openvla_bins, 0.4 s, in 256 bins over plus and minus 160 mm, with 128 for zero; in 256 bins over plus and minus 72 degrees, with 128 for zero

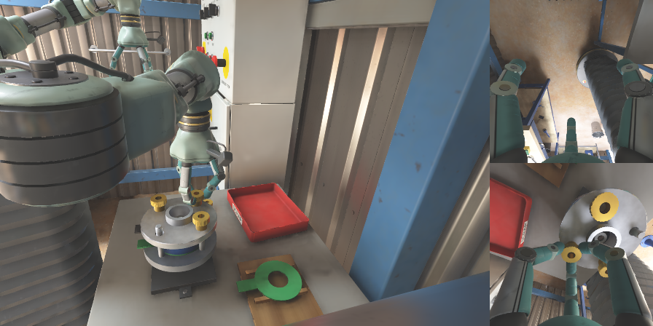R -104 66 554, -5 90 43, -96 7 -27, 25, tips 0 -21 146, 18 11 146, -18 10 146. L -378 -312 908, -5 90 43, 71 34 -62, 142, tips 0 82 147, 71 -41 147, -71 -41 147. Base. Camera 462, 5 -90 -43

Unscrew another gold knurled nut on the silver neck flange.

128 128 128 133 45 88 19 128 128 128 128 128 128 128 128 128 128 128 128 128 128 128 255 128 128 128 128 128 128 128 128 128 128 128 128
